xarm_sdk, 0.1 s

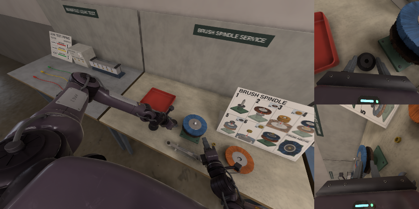R 458 -77 108, 86 40 -31, -13 -41 -90, 21. L 552 127 17, 56 -33 -76, -50 -86 0, 56. Base. Camera 125 35 706, 57 29 -77, 45 -89 0
right.set_servo_cartesian([458.0, -77.4, 107.7, -108.8, -17.6, -59.1])
right.set_gripper_position(164)
left.set_servo_cartesian([551.9, 127.3, 17.4, -180.0, -40.6, -30.1])
left.set_gripper_position(437)
base.move(0.0, 0.0, 0.0)

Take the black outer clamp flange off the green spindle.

right.set_servo_cartesian([457.8, -67.3, 105.0, -101.8, -11.5, -60.6])
left.set_servo_cartesian([551.6, 127.2, 18.1, -180.0, -40.6, -30.1])
left.set_gripper_position(348)
base.move(-0.1, 0.0, 0.0)
